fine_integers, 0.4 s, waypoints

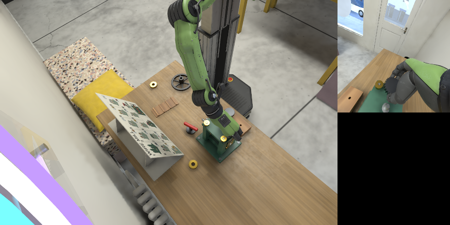R 465 -537 215, 1 21 -98, 100 -3 0, 41, tips 13 19 124, 25 74 125, 7 75 125, -11 43 56. Base. Camera 668 -907 1071, -45 24 -86, 63 77 -11
46525,-53704,21455,-21442,-20726,-2307,4095,1317,1893,12417,2530,7433,12549,675,7542,12503,-1073,4324,5591,0,0,0

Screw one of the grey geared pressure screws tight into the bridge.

46524,-53747,21431,-21746,-20116,-2622,4303,1362,1682,12413,2530,7672,12558,657,7669,12505,-1071,4349,5596,-6,0,-2
